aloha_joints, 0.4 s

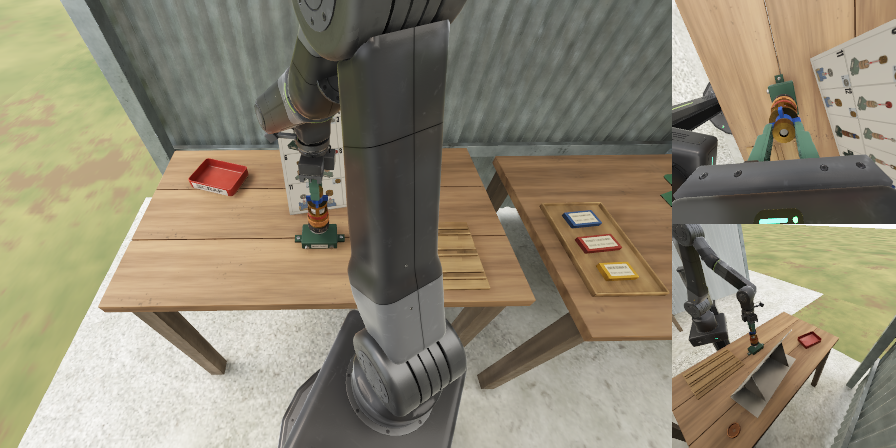R joints -55 27 98 0 55 126, 351 308 1022, 0 0 -100, 94 33 0, 30. Torso joints 508. Base. Head 26 51. Camera -102 35 1544, 56 28 -78, 44 -90 0
[-0.968, 0.476, 1.708, -0.001, 0.960, 2.200, 0.28, 0.508, 0.000, 0.000, 0.000, 0.455, 0.891]

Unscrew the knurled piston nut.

[-0.968, 0.475, 1.707, -0.003, 0.960, 1.215, 0.00, 0.508, 0.000, 0.000, 0.000, 0.455, 0.891]
